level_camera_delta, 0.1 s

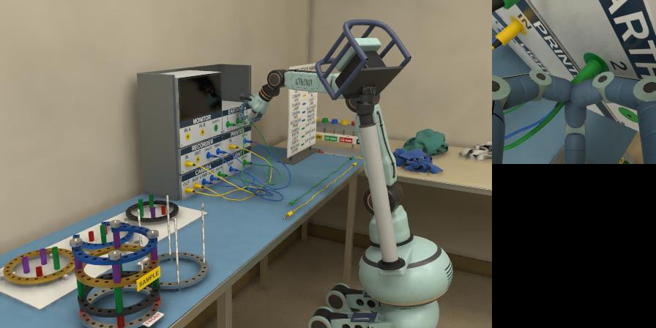R -9 373 1930, -56 75 35, 17 -31 94, 1, tips 0 -9 133, 5 3 130, -8 6 134. Base. Camera 606, 0 28 96, 100 0 0

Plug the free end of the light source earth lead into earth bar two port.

R501499500500500500499t500509494i493496495m511492491
